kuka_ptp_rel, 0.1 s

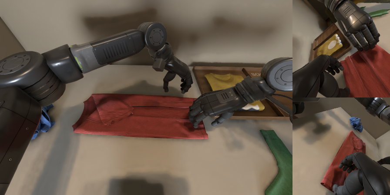R joints 105 70 -86 120 119 -66 -44, 403 -176 850, 0 0 -100, 0 100 0, 47, tips 15 16 124, 21 78 125, 4 78 125, -13 78 121, -28 80 109. L joints 107 8 -86 71 110 -64 -30, 542 -96 865, -1 0 -100, 0 100 0, 49, tips 15 -15 124, 21 -79 125, 4 -79 126, -13 -80 122, -28 -82 110. Torso joints 140. Base. Head 0 36. Camera 199 25 1212, 65 -2 -76, 0 -100 2

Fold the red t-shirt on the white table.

R: PTP_REL {A1 -0.09, A2 0.06, A3 -0.03, A4 0.10, A5 -0.10, A6 0.12, A7 -0.03}
R: GRIP(47.6)
R: SET_ring({ring_x 0.0, ring_y 1.1, ring_z 0.0})
L: PTP_REL {A1 -0.06, A2 -1.70, A3 -0.41, A4 -1.68, A5 0.04, A6 0.44, A7 -0.16}
L: GRIP(49.6)
